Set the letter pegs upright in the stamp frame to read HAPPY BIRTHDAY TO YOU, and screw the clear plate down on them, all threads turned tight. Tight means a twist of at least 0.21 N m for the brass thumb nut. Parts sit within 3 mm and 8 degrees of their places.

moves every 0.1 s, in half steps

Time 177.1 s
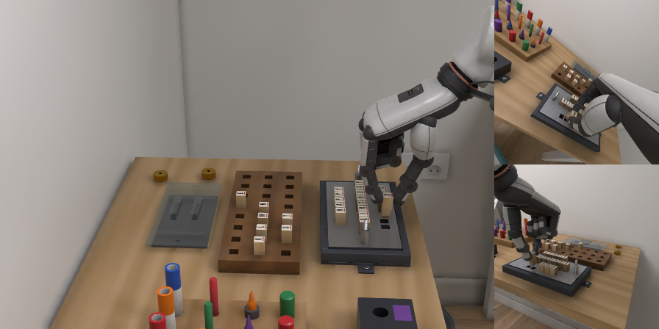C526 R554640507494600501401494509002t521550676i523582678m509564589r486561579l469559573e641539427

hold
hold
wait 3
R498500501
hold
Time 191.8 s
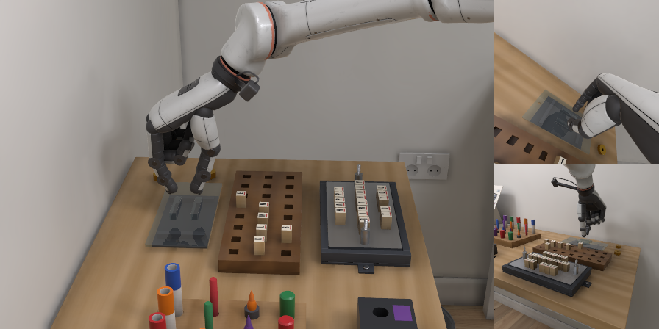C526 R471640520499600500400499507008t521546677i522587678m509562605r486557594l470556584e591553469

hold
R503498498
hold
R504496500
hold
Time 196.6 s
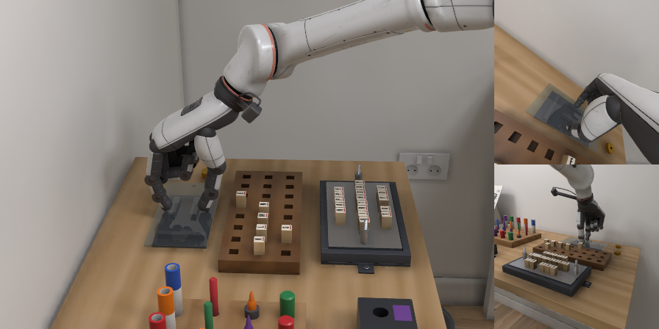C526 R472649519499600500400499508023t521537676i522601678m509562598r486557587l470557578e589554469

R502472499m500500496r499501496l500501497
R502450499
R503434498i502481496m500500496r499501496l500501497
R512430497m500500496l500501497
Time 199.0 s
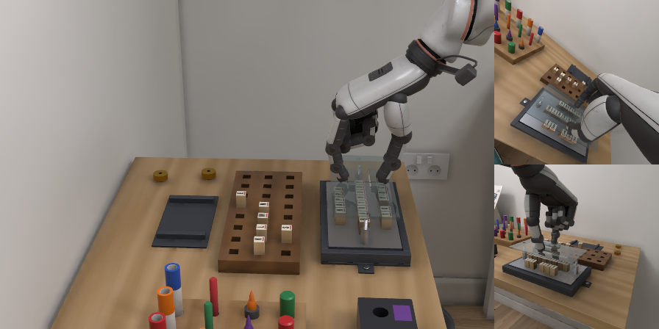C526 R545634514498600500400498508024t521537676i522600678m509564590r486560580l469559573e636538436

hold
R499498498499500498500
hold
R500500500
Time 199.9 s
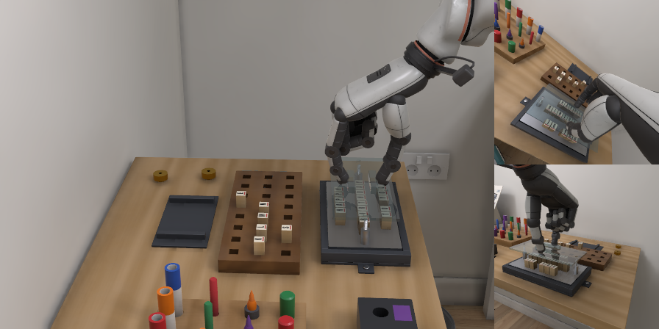C526 R545634514499600500400499508024t521537676i522600678m509564590r486560580l469559573e636538437

hold
hold
R502500499
R504502500
R504502500
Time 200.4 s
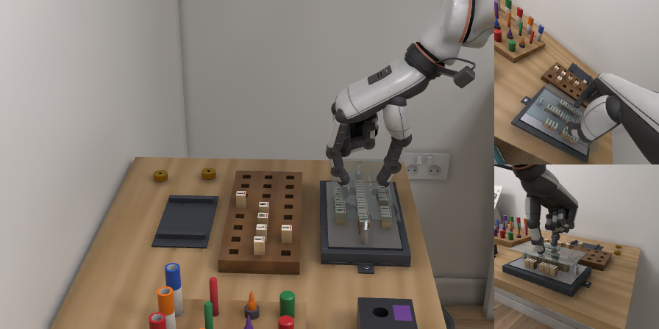C526 R545635514499600500400499508024t521537676i522600678m509564590r486560580l469559573e636538437

R502504499
R499506498
R499506498
hold
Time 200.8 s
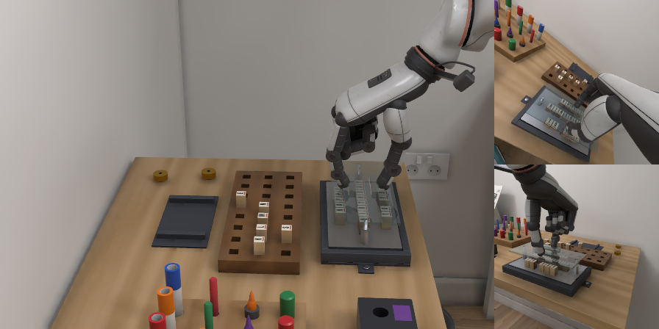C526 R545636514499600500400499508024t521537676i522600678m509564590r486560580l469559573e635538438

R502500499
hold
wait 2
R500502500
R500506500
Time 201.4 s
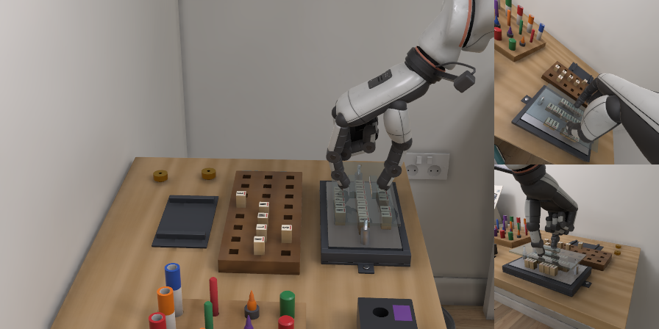C526 R546637514499600500400499508024t521537676i522600678m509564590r486560580l469559573e635538438

R500508500
R499508498
R499508498
R500508500
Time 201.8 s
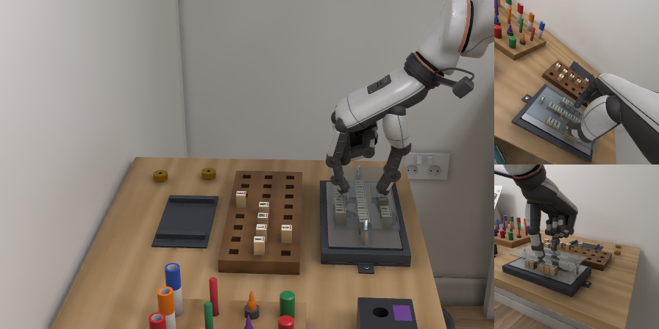C526 R545639514499600500400499508024t521537676i522600678m509564590r486560580l469559573e635538439

R502506499
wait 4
R500500500t501514497i501487497r500501499
Rt500504499i500496499
Rt500499500i500501500r500499500
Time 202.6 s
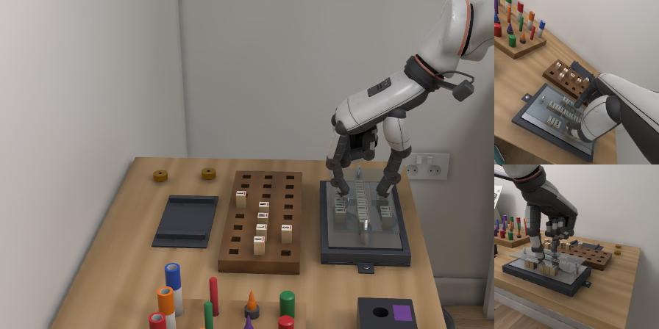C526 R546640514499600500400499508024t521537676i521600678m509564590r486560580l469559573e635538439

Rt500498500i500501500r500499500
Rt500498500i500501500
Rt500498500i500502500
Rt500493500i500505500m500499503r500499502l500499502
Rt500491500m500499508r500499506l500498505
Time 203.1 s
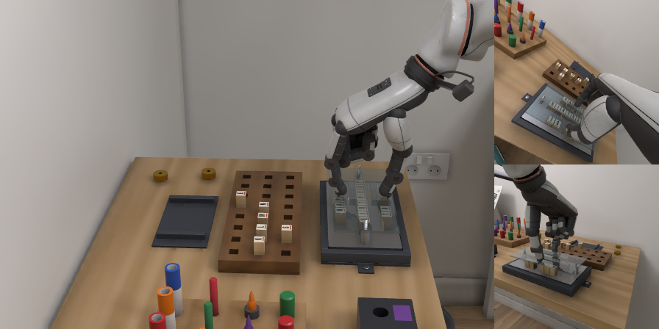C526 R546640514499600500400499508033t521531676i521606678m509563591r486559581l469558574e635538439

Rt500493500i500502500m500498510r500499505l500498504
Ri500499500m500499510r500499509l501498507
R499496498t501500500m500500507l501499506
R499484498t501501500m499500505r500499506l501499506
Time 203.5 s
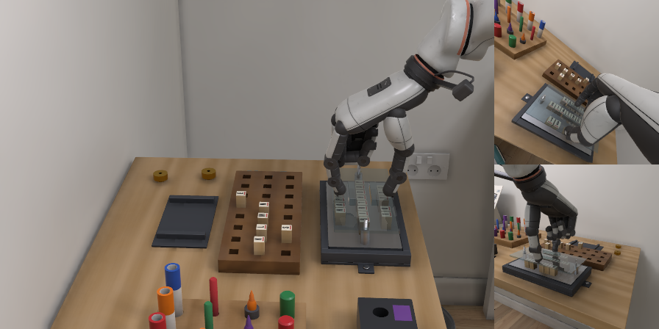C526 R546640514499600500400499508037t521526676i521606678m509562603r486557590l469556581e635538439

R498470501
R494462506500504500500r500500502
R484462512500508500500
R460474527500510500500
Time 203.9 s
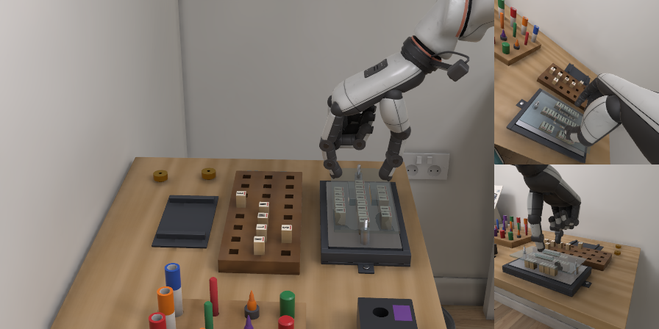C526 R543632516499600500401499512036t522527676i521606678m508561605r486557593l470555584e635538438

R439486542500510500500
R423496551500512500500
R417498555501514502500
R417498555502516503500
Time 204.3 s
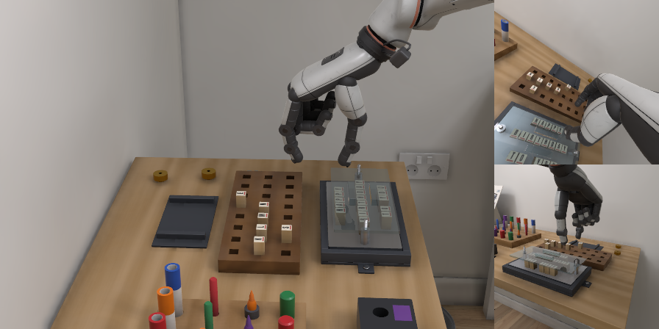C526 R526631527500600499402500521036t522527676i521606678m508561605r486557593l470555584e626538450

R418498554502518503500
R418500554504518502500
R417500555504516502500
R418498557502516503500
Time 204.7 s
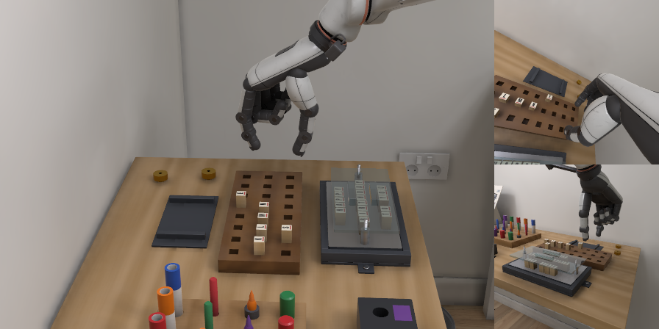C526 R508631540500600499406500533036t522527676i521606678m508561605r486557593l470555584e613542461

R419498556502516503500
R418498554504516502500
R418500554505516504500
R420506553505514504500
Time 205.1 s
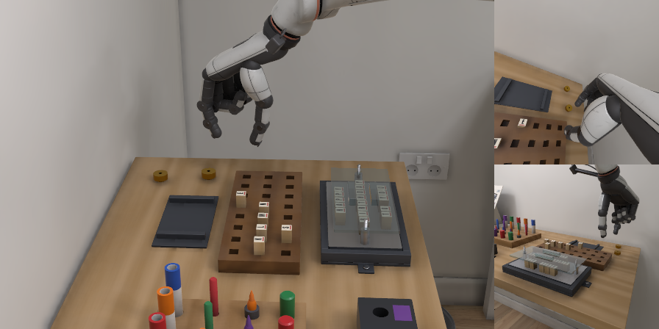C526 R490631552500600500410500544036t522527676i521606678m508561605r486557593l470555584e600550472

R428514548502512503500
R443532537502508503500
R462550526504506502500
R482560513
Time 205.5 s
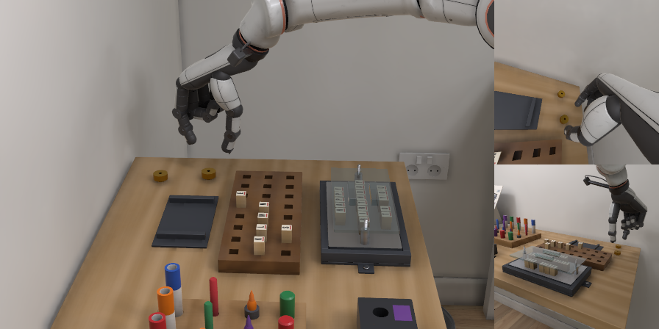C526 R480638559500600500413500549036t522527676i521606678m508561605r486557593l470555584e589559480

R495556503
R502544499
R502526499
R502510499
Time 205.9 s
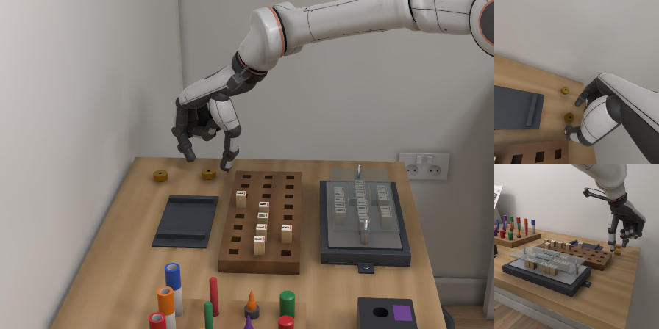C526 R479648560499600501413499550036t522527676i521606678m508561605r486557593l470555584e587561482

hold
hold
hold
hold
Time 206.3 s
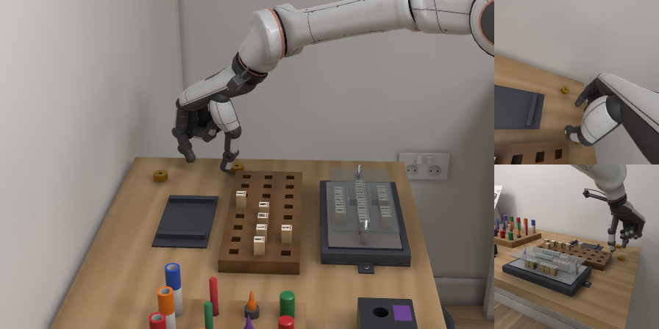C526 R479649560499600501413499550036t522527676i521606678m508561605r486557593l470555584e587561481

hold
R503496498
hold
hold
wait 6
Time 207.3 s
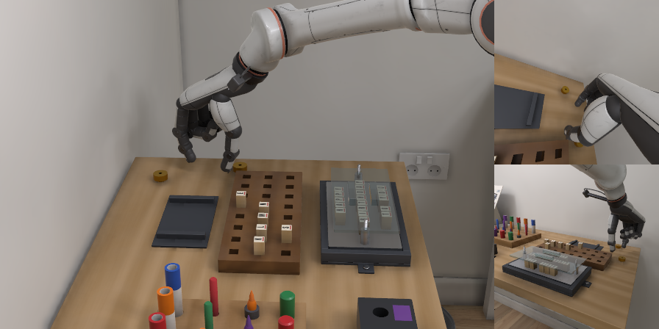C526 R479648560499600501413499550036t522527676i521606678m508561605r486557593l470555584e587561481

R504490502
R508478509
R515462521
R519452528
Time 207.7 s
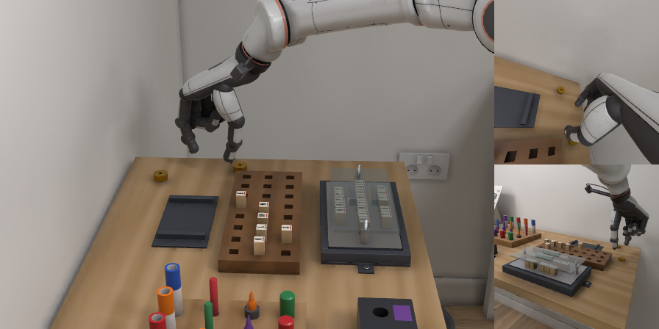C526 R481643563499600501413498550036t522527676i521606678m508561605r486557593l470555584e588561482

R520450530
R517458525
R510470517
R507480512
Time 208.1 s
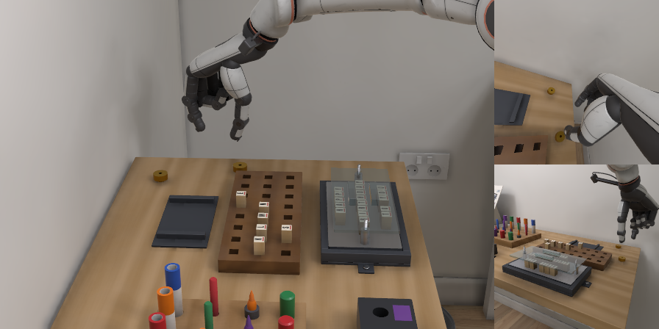C526 R484635568499600501413498549036t522527676i521606678m508561605r486557593l470555584e590561484

R505490504
hold
hold
hold
R501488497500498500500t500505500i500496500
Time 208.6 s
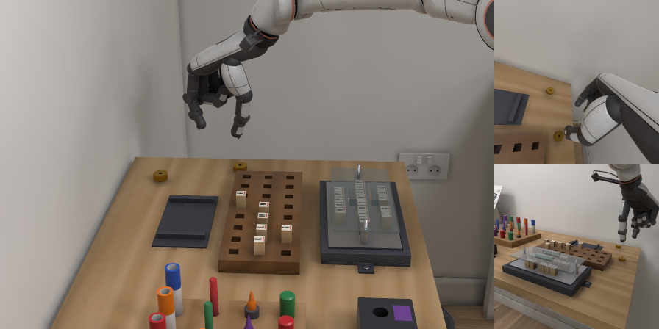C526 R484635568499600501413499549036t522527676i521606678m508561605r486557593l470555584e590561484

R505478497500494500500
R517478494500486500500i500496500
R533486492500480500500t500504500i500496500
R542500489498474501500i500496500
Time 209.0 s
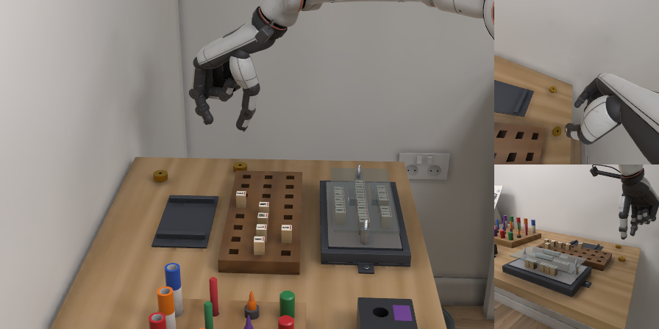C526 R488631567499600501408498539027t522533676i522601678m508561605r486557593l470555584e592559484

R540516490498472501500t500499500i500499500
R532540490500472500500t500504499i500494499m500500499r500500499l500500499
R521560492499472498500t499501500i499498500m500500501r500500501l500500501
R510562497497478499500t500504499i500496499m500501500r499500500l501500500
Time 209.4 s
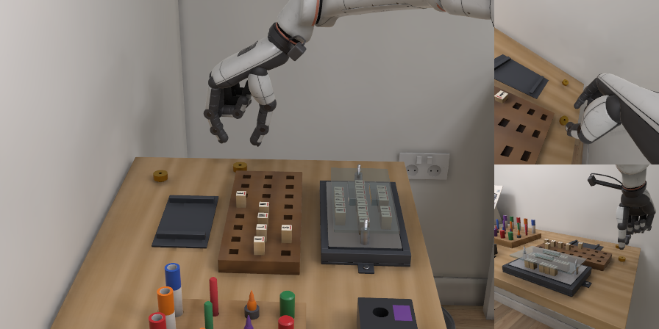C526 R494641565498600501402498518024t521535676i522598678m509561605r486557593l469555584e595559486

R504552500498486501500t501511498i501489498m500501497r500501496l501501497
R503536498498492501500t500501500i500499500m500501500r499500500l501500500
R501522497t500505500i500495500m500500499r500500499l500500499
Rt499493502i499506502m500500503r500500503l500499502
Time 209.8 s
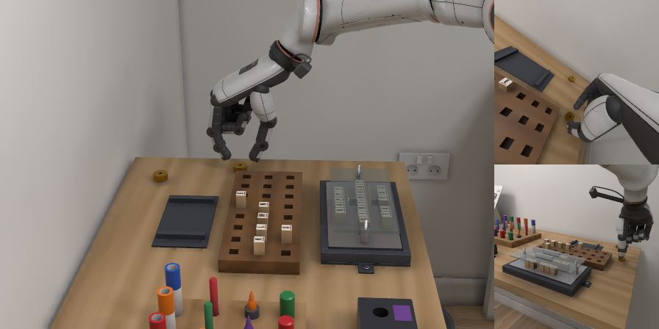C526 R494648566498600500401498513017t522540675i522594677m509562603r486557592l470556583e594562489

R501500497i499504501
hold
R502498499
hold
R502502499
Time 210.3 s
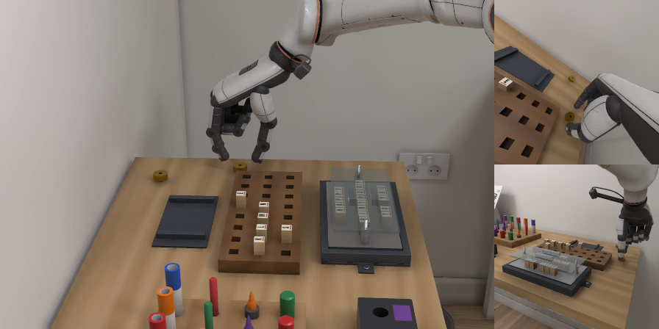C526 R494648565498600500401498513024t521535677i522598678m509562605r486558594l470555584e593562489

R500508500
R500510500
R500510500
R502508499
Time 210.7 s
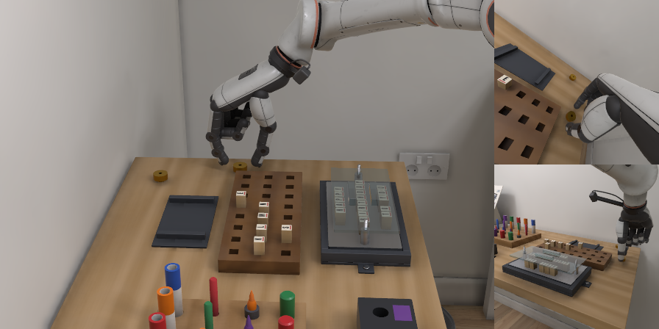C526 R494651566498600500401498513024t521535677i522598678m509562605r486558594l470555584e593563490

R502510499
R502508499
R501508497
R501504497
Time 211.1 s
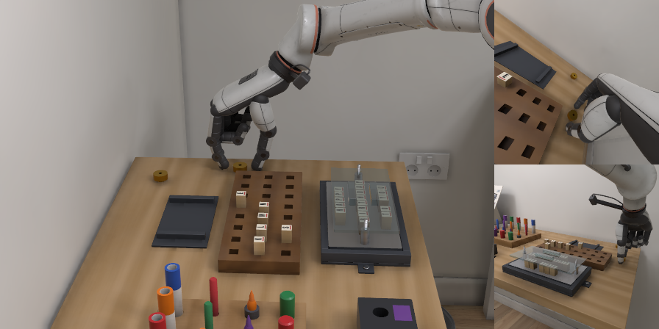C526 R494653566498600500401498513024t521535677i522598678m509562605r486558594l470555584e593563490

hold
R502498499
hold
Rt500505500i500496500
Rt500507500i500494500
Ri500494500
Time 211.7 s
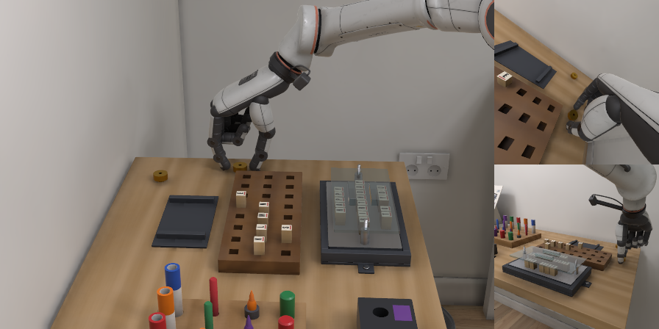C526 R494653566498600500401498513019t521539677i522595679m509562605r486558594l470555584e593563490

Rt500505500i500494500
Rt500504500i500494500
Rt500504500i500493500
Rt500501499i500497499
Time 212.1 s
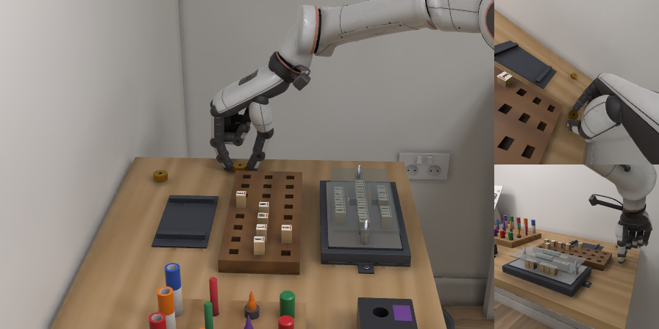C526 R494653566498600500401498513011t521543677i522589679m509562605r486558594l470555584e593563490

Rt501509497i502489496m500500498r500500498l500501499
Rt502519494i503481493m500499495r500500496l501501496
Rt503527492i504477492m500499495r500500496
Rm500500495r500500496l501501496
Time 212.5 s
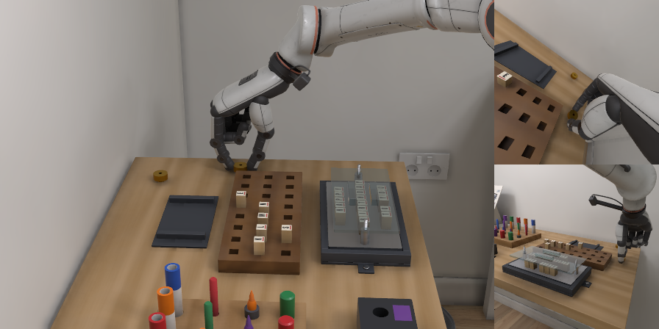C526 R494653566498600500401498513009t521544676i523587678m509561601r486557590l470556581e593563490

Rm500500495r500500496l501501496
R502496499t503524492i503477492r500500496
R502484499m500500496r500501496l500501497
R502466499m500500496r500501496l500501497
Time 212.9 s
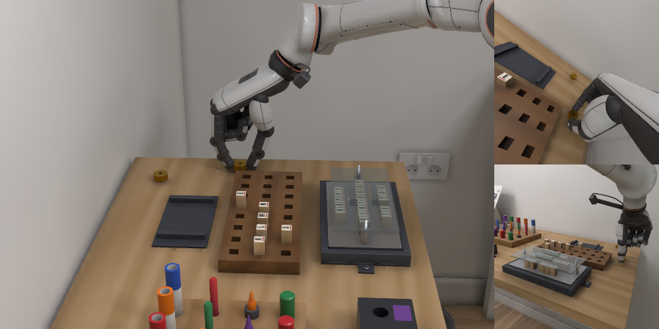C526 R494651566498600500401498513008t521545676i523587678m509562595r486558585l470558576e593563490

R502440499
R503422498m500500496r499501496l500501497
R509416495500498500500
R517428490499496498500m500501497r499501497l500501498
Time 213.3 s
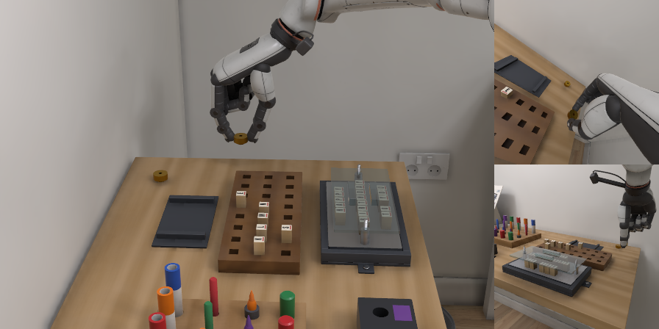C526 R495636565498600500401498512008t521545676i523587678m509562591r486559581l469559573e595560487

R539446479499494498500m500502498r500502498
R560466468500490500500
R577482458500488500500
R588494452499486498500
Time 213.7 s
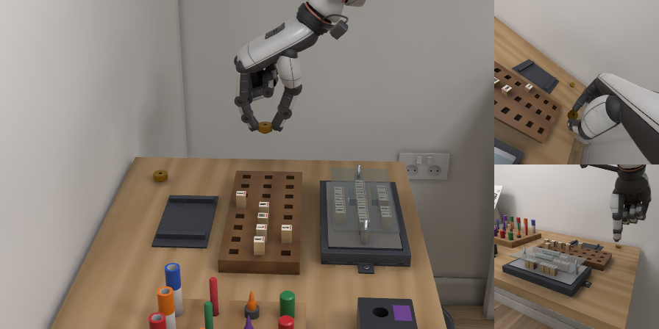C526 R508630558497600501400497505009t521545676i523587678m509564589r486560579l469559572e603552481

R592500451499484498500
R592500451499484498500
R592500451496484498500
R591500450496482498500
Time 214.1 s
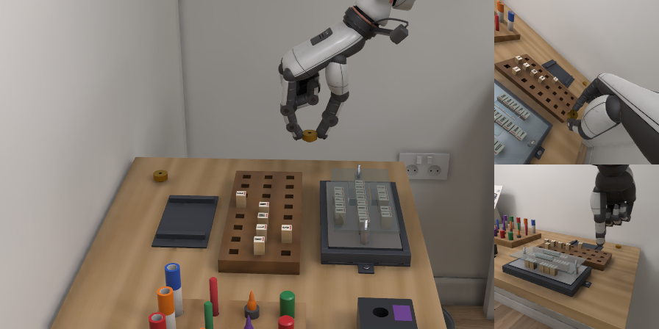C526 R528630548497600501400497493009t521545676i523587678m509564589r486560579l469559572e615544470

R589502451498484497500t505524493r499501500
R584504454498486497500
R571510462497488495500
R551520472497490495500
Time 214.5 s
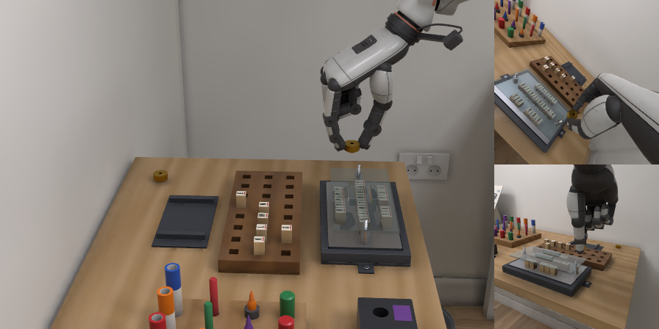C526 R544631539497600501401498484010t523545677i523587678m509564589r485561580l469559572e623540461

R529524482496494498500
R512522493
R503514498
hold
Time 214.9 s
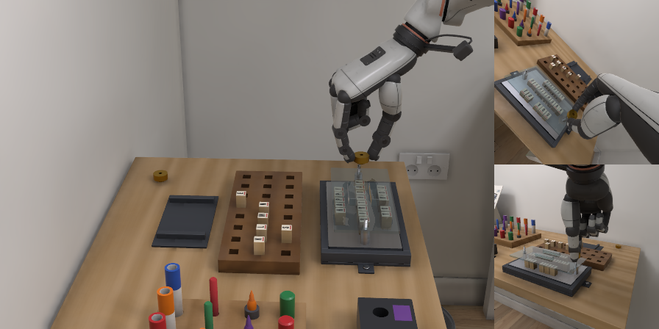C526 R547635538498600500402498482010t523545677i523587678m509564589r485561580l469559572e623540461

hold
R499498498
hold
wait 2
R500500500
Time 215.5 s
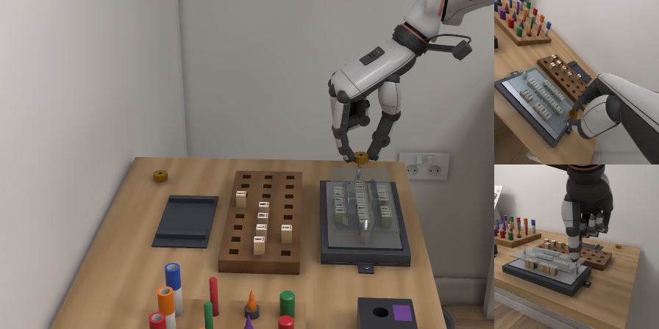C526 R547635538498600499402498482010t523545677i523587678m509564589r485561580l469559572e623540461

hold
Rt502524492
R499498498
hold
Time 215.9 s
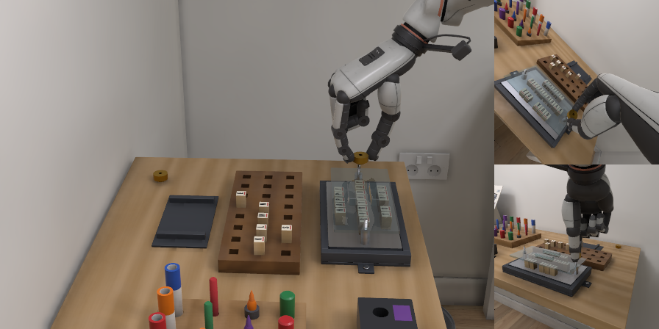C526 R547635538498600499402498482009t522545676i523587678m509564589r485561580l469559572e623540461

R499500498
R500502500
R500506500
R500506500
